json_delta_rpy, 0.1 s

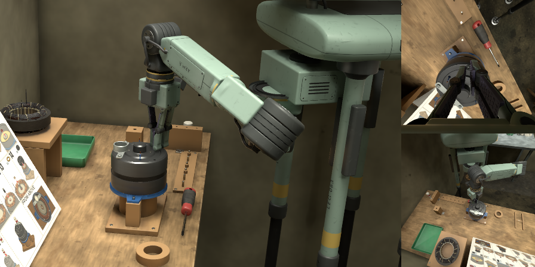R 512 -21 180, 0 0 -100, -52 85 0, 8. Base. Camera 954 1372 768, -34 -87 -36, -94 34 6

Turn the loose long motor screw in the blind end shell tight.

{"arm": {"position": {"x": -0.1, "y": -1.4, "z": 0.0}, "rotation": {"roll": 0.0, "pitch": 0.1, "yaw": -11.9}, "grip": 0.06}}
